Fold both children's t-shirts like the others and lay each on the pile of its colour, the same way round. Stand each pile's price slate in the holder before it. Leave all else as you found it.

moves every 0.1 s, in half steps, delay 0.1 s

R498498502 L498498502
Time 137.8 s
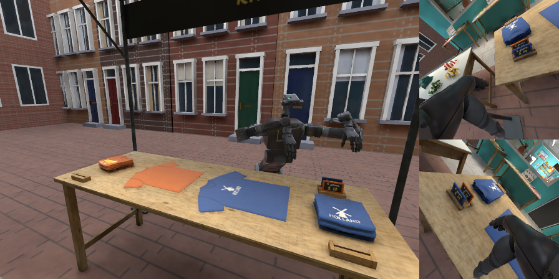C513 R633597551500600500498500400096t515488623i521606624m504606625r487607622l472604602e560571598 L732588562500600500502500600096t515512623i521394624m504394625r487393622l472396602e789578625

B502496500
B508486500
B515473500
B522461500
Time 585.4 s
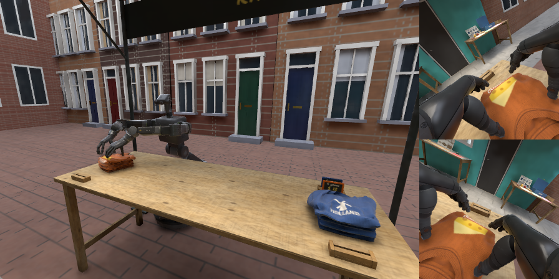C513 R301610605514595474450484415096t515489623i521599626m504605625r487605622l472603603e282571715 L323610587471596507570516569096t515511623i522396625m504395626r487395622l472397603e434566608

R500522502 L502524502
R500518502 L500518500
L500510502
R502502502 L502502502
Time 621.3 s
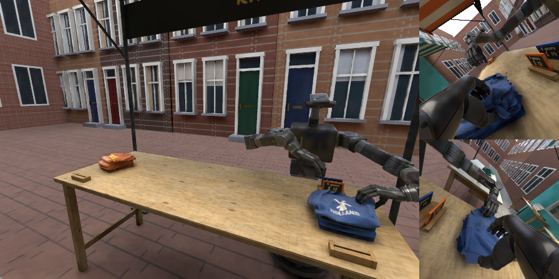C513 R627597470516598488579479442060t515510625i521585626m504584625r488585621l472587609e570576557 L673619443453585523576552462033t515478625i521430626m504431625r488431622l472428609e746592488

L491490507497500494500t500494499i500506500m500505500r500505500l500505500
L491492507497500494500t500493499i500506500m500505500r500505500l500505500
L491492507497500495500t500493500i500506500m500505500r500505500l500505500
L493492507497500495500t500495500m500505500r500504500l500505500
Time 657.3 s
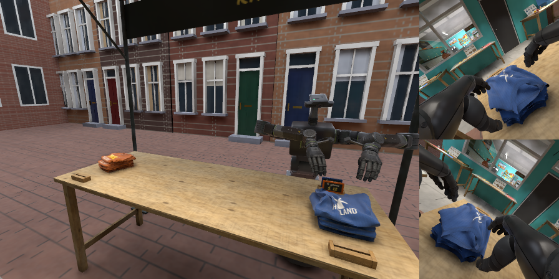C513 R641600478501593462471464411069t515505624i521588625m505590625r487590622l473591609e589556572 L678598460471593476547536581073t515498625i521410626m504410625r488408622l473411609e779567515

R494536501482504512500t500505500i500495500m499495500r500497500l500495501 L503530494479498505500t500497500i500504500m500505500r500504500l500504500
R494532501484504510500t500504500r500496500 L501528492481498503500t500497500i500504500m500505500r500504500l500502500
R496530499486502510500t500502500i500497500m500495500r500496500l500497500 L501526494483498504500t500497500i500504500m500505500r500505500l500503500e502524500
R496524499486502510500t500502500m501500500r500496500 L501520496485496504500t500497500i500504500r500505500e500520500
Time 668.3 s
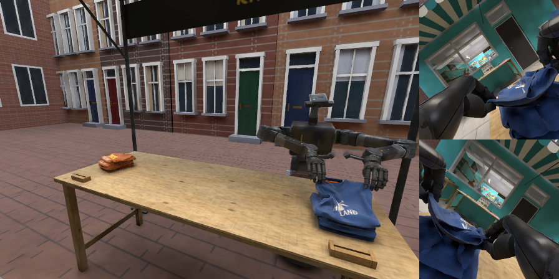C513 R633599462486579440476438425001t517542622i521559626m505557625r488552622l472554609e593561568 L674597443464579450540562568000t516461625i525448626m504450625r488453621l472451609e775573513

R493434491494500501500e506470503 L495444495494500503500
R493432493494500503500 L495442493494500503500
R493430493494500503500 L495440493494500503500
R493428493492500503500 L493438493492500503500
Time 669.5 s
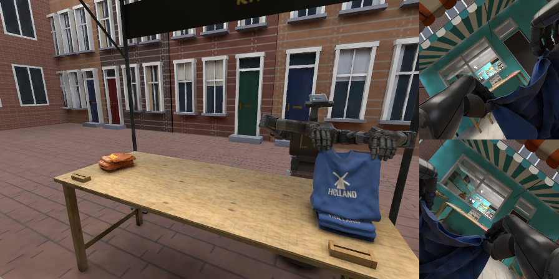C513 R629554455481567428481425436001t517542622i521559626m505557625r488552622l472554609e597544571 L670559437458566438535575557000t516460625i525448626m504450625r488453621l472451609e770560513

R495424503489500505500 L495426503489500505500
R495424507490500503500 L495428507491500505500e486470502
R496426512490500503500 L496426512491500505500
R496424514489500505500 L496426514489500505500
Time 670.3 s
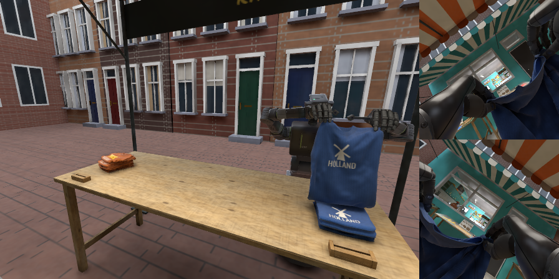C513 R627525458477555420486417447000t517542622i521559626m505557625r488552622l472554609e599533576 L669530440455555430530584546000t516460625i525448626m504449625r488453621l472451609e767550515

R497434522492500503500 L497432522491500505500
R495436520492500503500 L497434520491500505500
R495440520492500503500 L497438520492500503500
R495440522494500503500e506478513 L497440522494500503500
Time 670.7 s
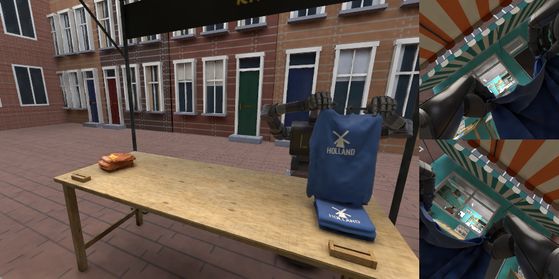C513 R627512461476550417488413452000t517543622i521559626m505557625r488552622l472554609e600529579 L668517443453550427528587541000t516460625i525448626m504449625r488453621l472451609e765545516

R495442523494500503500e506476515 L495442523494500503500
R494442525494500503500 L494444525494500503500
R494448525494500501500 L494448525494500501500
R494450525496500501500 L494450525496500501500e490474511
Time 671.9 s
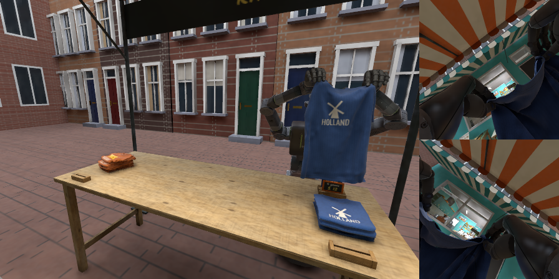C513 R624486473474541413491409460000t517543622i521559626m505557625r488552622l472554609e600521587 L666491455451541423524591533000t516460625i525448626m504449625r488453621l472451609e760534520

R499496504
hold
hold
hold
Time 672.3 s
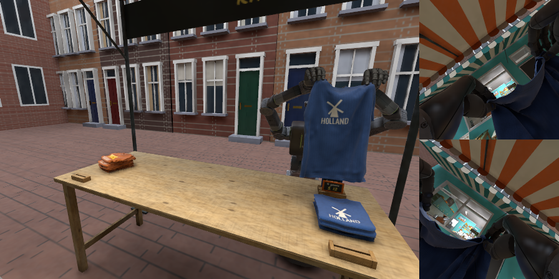C513 R624486473474541413491409460000t517543622i521559626m505557625r488552622l472554609e600521587 L666491455452541423524591533000t516460625i525448626m504449625r488453621l472451609e760534520

hold
hold
hold
hold
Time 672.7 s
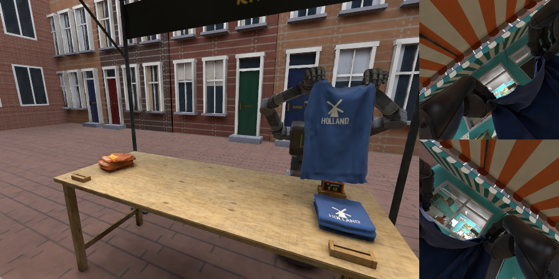C513 R624486473474541413491409460000t517543622i521559626m505557625r488552622l472554609e600521587 L666491455451541423524591533000t515460625i525448626m504449625r488453621l472451609e760534520

hold
B498493494
B494481483
B490467470
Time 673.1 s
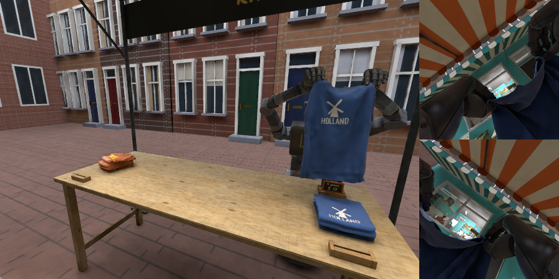C513 R623486474473541413491409460000t517543622i521559626m505557625r488552622l472554609e597521592 L664491455450541423524591533000t515460625i525448626m504449625r488453621l472451609e755534521

B486456459
B483446450
B481441446
B481442447
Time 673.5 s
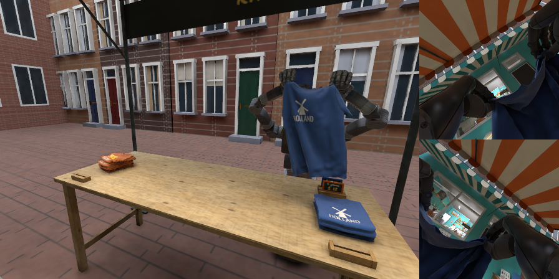C513 R587486500462541417486409462000t517543622i521559626m505557625r488552622l472554609e576521621 L625491476441541430529591529000t515460625i525448626m504449625r488453621l472451609e724533529

B482446450
B485453456
B489464466
B493479480
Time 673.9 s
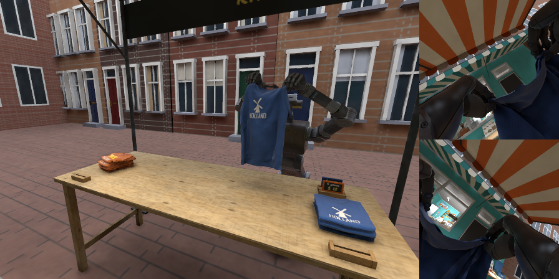C513 R554486533451541423481409464000t517543622i521559626m505557625r488552622l472554609e561520650 L589490504432541439532591525000t515460625i525448626m504449625r488453621l472451609e696534541

hold
hold
hold
hold
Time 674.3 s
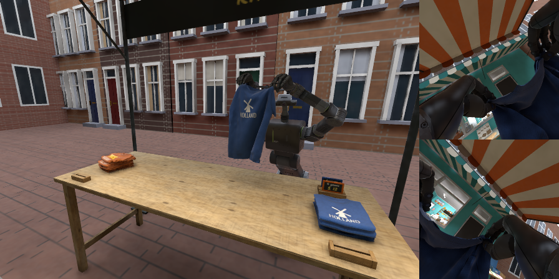C513 R551486536450541424480409464000t517543622i521559626m505557625r488552622l472554609e561521652 L585491506431541440533591525000t515460625i525448626m504449625r488453621l472451609e694534542

hold
hold
hold
hold
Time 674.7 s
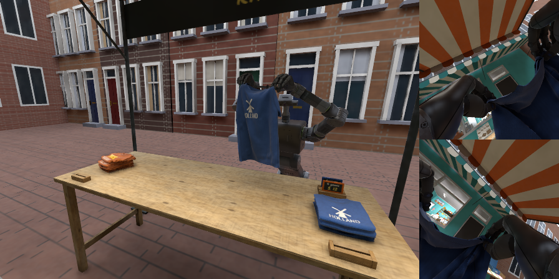C513 R549486538450541424480409464000t517543622i521559626m505557625r488552622l472554609e560521653 L584491508431541440533591524000t515460625i525448626m504449625r488453621l472451609e694534542

hold
hold
hold
hold
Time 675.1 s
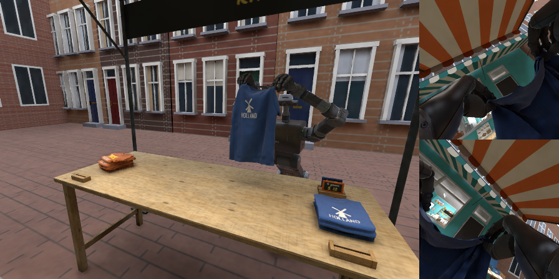C513 R550486537450541424480409464000t517543622i521559626m505557625r488552622l472554609e560521653 L584491507431541440533591525000t515460625i525448626m504449625r488453621l472451609e694534542

hold
hold
hold
hold
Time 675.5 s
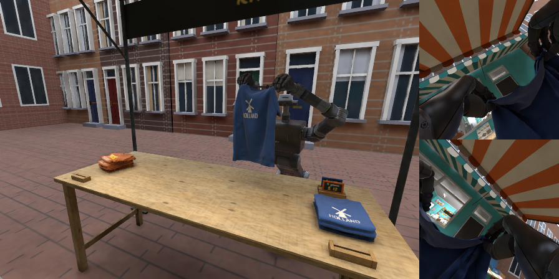C513 R550486537450541424480409464000t517543622i521559626m505557625r488552622l472554609e560521653 L584491507431541440533591525000t515460625i525448626m504449625r488453621l472451609e694534542

hold
hold
hold
hold
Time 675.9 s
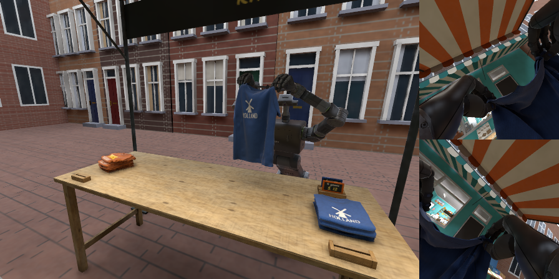C513 R550486537450541424480409464000t517543622i521559626m505557625r488552622l472554609e560521653 L584491507431541440533591525000t515460625i525448626m504449625r488453621l472451609e694534542

hold
hold
hold
hold
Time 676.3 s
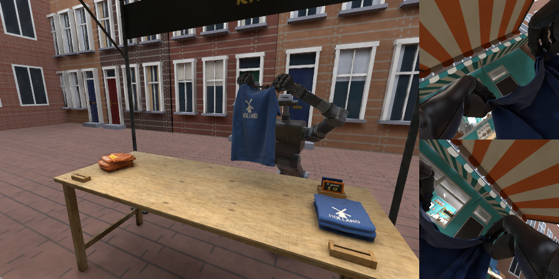C513 R550486537450541424480409464000t517543622i521559626m505557625r488552622l472554609e560521653 L584491507431541440533591525000t515460625i525448626m504449625r488453621l472451609e694534542

hold
hold
hold
hold
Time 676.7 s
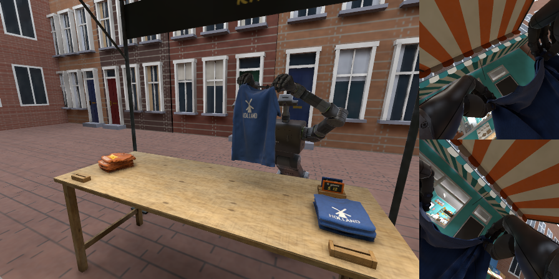C513 R550486537450541424480409464000t517543622i521559626m505557625r488552622l472554609e560521653 L584491507431541440533591525000t515460625i525448626m504449625r488453621l472451609e694534542

hold
hold
hold
hold
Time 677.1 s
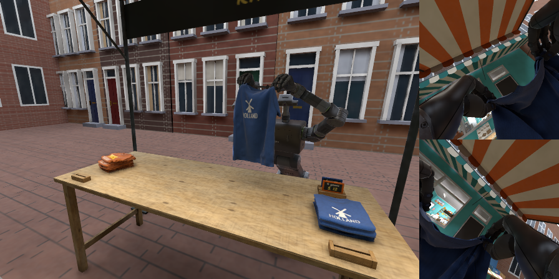C513 R550486537450541424480409464000t517543622i521559626m505557625r488552622l472554609e560521653 L584491507431541440533591525000t515460625i525448626m504449625r488453621l472451609e694534542

hold
hold
hold
hold
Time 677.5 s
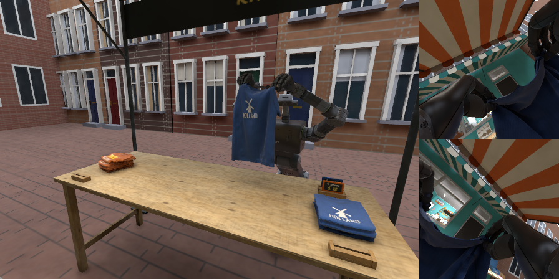C513 R550486537450541424480409464000t517543622i521559626m505557625r488552622l472554609e560521653 L584491507431541440533591525000t515460625i525448626m504449625r488453621l472451609e694534542

hold
hold
hold
hold
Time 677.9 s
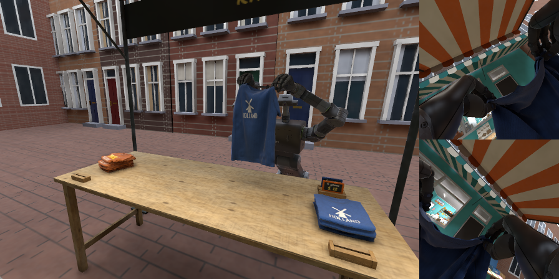C513 R550486537450541424480409464000t517543622i521559626m505557625r488552622l472554609e560521653 L584491507431541440533591525000t515460625i525448626m504449625r488453621l472451609e694534542

hold
hold
hold
hold
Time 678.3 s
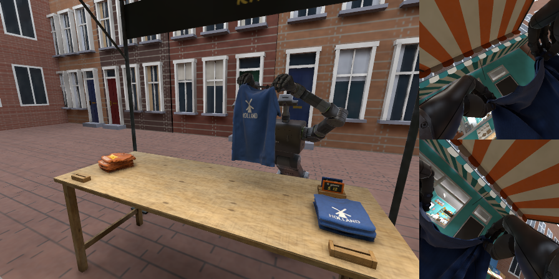C513 R550486537450541424480409464000t517543622i521559626m505557625r488552622l472554609e560521653 L584491507431541440533591525000t515460625i525448626m504449625r488453621l472451609e694534542

hold
hold
hold
hold
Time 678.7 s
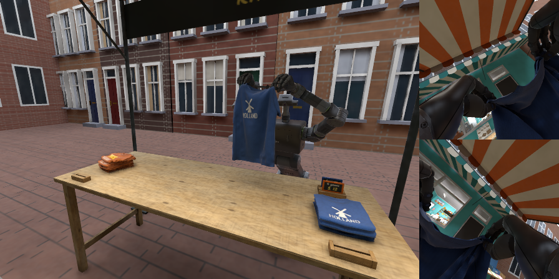C513 R550486537450541424480409464000t517543622i521559626m505557625r488552622l472554609e560521653 L584491507431541440533591525000t515460625i525448626m504449625r488453621l472451609e694534542

hold
hold
hold
hold
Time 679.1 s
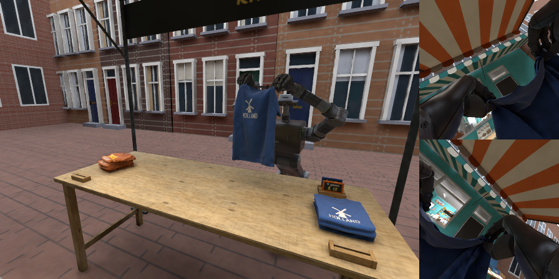C513 R550486537450541424480409464000t517543622i521559626m505557625r488552622l472554609e560521653 L584491507431541440533591525000t515460625i525448626m504449625r488453621l472451609e694534542

hold
hold
hold
hold
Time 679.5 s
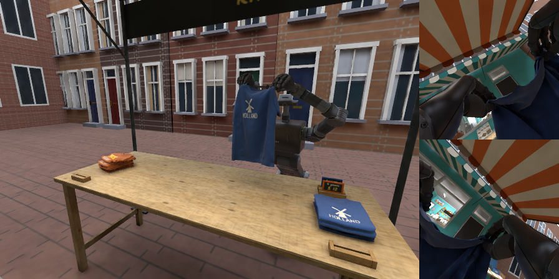C513 R550486537450541424480409464000t517543622i521559626m505557625r488552622l472554609e560521653 L584491507431541440533591525000t515460625i525448626m504449625r488453621l472451609e694534542

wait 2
R508498513 L507498511
R515498522500502498500 L514498518500502498500
R518498531502502498500 L519498525502502498500
R522498531 L523498525
R520500531502502498500 L522500527502502498500
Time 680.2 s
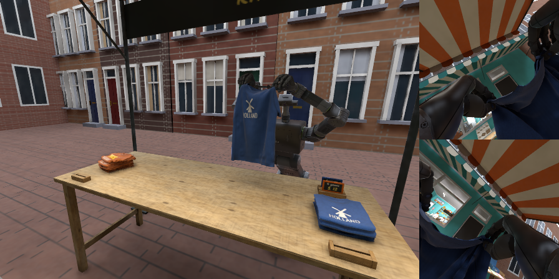C513 R553486541449542425479409464000t517543622i521559626m505557625r488552622l472554609e559520657 L587491510431542441534591525000t515460625i525448626m504449625r488453621l472451609e697534542

R520502531 L520502527
R522504533502502498500e501490524 L520502527503502496500
R523504536503502496500 L522504529503502496500
R525506536505502497500 L526504532503502496500
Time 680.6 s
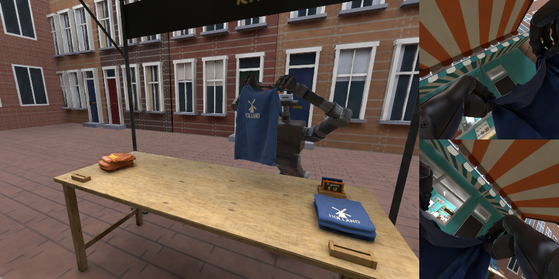C513 R557487548449544426477410463000t517543622i521559626m505557625r488552622l472554609e559518661 L591492516431544443536590526000t515460625i525448626m504449625r488453621l472451609e701534542

R527506536 L526506532e528498502
R525508536504502499500 L526508532503502496500
R525508538503502496500 L526510532
R527512536503502496500 L526510534503502496500
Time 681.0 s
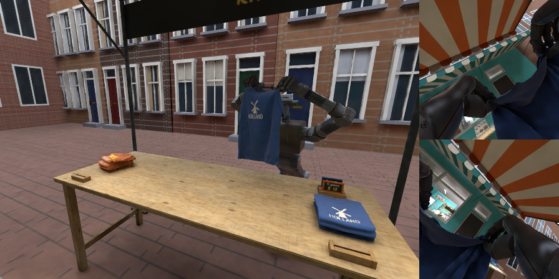C513 R563489555449546428475411461000t517543622i521559626m505557625r488552622l472554609e559517666 L597495522431547445538588527000t515460625i525448626m504449625r488453621l472451609e707534542

R527512536503502496500 L526510532503504496500
R527512538505502497500e505490523 L528512534505504497500
R529512538505502497500e505490523 L530514534505502497500
R533518541505502497500e496500516 L533516541505500497500
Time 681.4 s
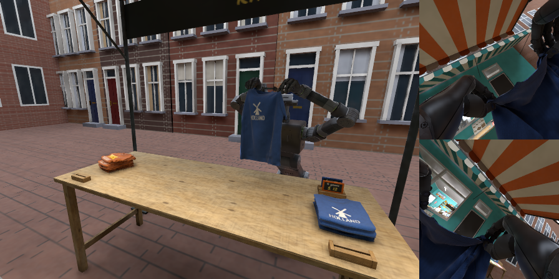C513 R567492561449549429473413459000t517543622i521559626m505557625r488552622l472554609e559515671 L601497528431549447540587529000t515460625i525448626m504449625r488453621l472451609e712534542

R534520543505500497500e489510507 L534520543503500494500
R534526543505500495500 L534524543503500494500
R534528543505500495500 L535528541505500495500e531502506
R533530539505500497500 L533530539505500497500
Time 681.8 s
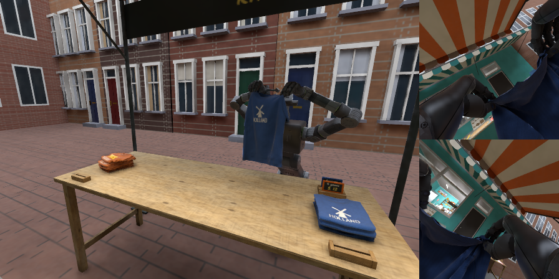C513 R574497570450552431470415457000t517542622i521559626m505557625r488552622l472554609e557517673 L608502536432552448542585531000t515460625i525448626m504449625r488453621l472451609e718535543

R528532534505500497500 L528532534505500497500
R519536523505500495500 L517536525505500495500
R508540513507500495500 L508542513505500493500
R503546505507500495500 L503548506505500493500
